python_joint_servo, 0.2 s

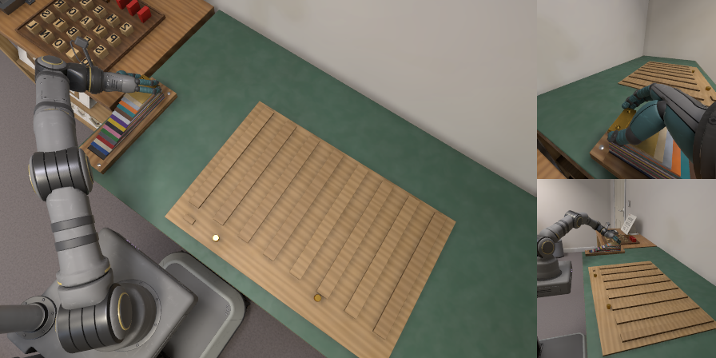R joints -46 61 18 52 106 -91 -11, 527 346 933, 71 1 -70, 13 -99 11, 49, tips 12 8 104, 18 66 105, 3 74 105. Torso joints 511. Base. Camera 245 -218 1702, 30 17 -94, 58 -81 4
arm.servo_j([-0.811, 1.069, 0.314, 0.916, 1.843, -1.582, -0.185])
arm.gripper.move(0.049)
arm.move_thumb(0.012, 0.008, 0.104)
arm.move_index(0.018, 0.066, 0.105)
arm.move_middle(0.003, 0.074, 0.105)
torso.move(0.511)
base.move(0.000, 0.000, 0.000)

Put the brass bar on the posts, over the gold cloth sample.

arm.gripper.move(0.046)
arm.move_thumb(0.012, 0.009, 0.104)
arm.move_index(0.018, 0.067, 0.105)
arm.move_middle(0.003, 0.073, 0.105)
